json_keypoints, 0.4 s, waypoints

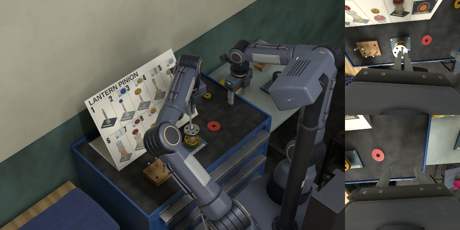R 416 -247 121, 0 0 -100, 0 -100 0, 65. L 450 -21 178, 0 0 -100, -18 -98 0, 6. Base. Camera -466 896 1504, 52 -47 -72, -69 -72 -3
{"right": {"points": [416.1, -247.3, 241.3, 416.0, -204.6, 121.4, 416.1, -289.5, 121.2]}, "left": {"points": [450.3, -20.8, 298.4, 447.9, -33.6, 178.4, 452.6, -8.2, 178.4]}, "base": [0.0, 0.0, 0.000]}

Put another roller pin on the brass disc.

{"right": {"points": [416.2, -247.2, 241.3, 416.1, -204.5, 121.3, 416.2, -289.5, 121.2]}, "left": {"points": [451.0, -20.7, 289.5, 449.1, -30.5, 169.5, 452.7, -10.9, 169.5]}, "base": [0.1, 0.2, 0.000]}
